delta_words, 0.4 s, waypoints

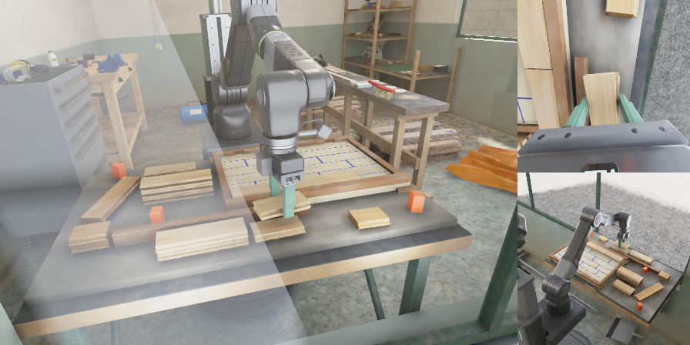R 30 354 582, 0 100 0, 34 0 -94, 55. Base. Camera 1226, -2 43 90, 100 5 0

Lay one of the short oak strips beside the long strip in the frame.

R right 59 up 13 away 49 ccw 35 close 10 B500500500
